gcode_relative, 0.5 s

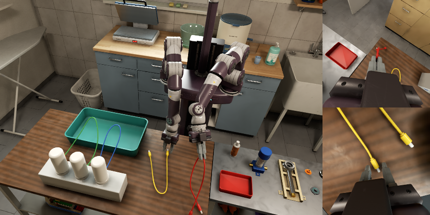R 402 -114 28, 21 -4 -98, -17 -99 0, 34. L 585 80 264, 60 29 -74, 44 -90 1, 6. Base. Camera 1280 22 1148, -73 -16 -66, -24 97 3

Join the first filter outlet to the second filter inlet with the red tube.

T1 G91 G1 X27.3 Y-24.2 Z73.2 A0.3 B0.0 C4.4 S33.9
T2 G91 G1 X-83.8 Y-3.5 Z-70.8 A-3.6 B7.3 C13.1 S6.3
